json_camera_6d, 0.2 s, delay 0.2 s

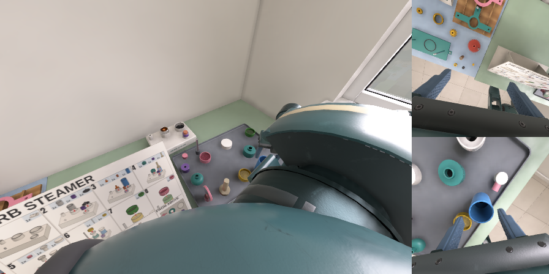R 250 81 563, -1 69 72, 97 17 -16, 66. L -547 123 81, 0 70 72, 73 -49 48, 110. Base. Head -43 46. Camera 578, 0 -70 -72
{"right": {"position": [0.250, 0.081, 0.563], "rotation": [0.232, -0.702, 0.674, 0.973, 0.171, -0.157], "gripper": 0.066}, "left": {"position": [-0.547, 0.123, 0.081], "rotation": [-0.681, -0.524, 0.510, 0.732, -0.488, 0.476], "gripper": 0.110}, "base": [0.000, 0.000, 0.000], "head": [-0.749, 0.798]}

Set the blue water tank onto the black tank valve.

{"right": {"position": [0.251, 0.084, 0.565], "rotation": [0.232, -0.701, 0.674, 0.973, 0.169, -0.159], "gripper": 0.066}, "left": {"position": [-0.547, 0.123, 0.081], "rotation": [-0.681, -0.524, 0.511, 0.732, -0.488, 0.476], "gripper": 0.110}, "base": [0.000, 0.000, 0.000], "head": [-0.749, 0.798]}
